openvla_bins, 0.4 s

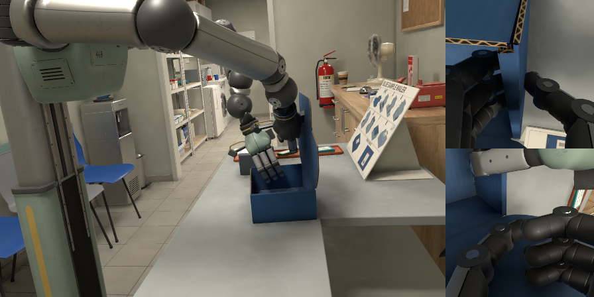R 197 -7 1082, 25 55 80, -16 -79 59, 0, tips 0 0 145, 23 11 108, 0 11 108, -23 11 108. L 156 80 1137, 46 89 6, 16 -15 98, 5, tips 0 11 144, 23 -12 144, 0 -11 146, -23 -10 146. Base. Camera 393, -10 -97 -22

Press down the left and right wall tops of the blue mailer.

136 141 149 127 127 126 0 128 128 128 128 128 128 128 128 128 128 128 128 128 128 128 128 128 128 1 128 128 128 128 128 128 128 128 128 128 128 128 128 128 128
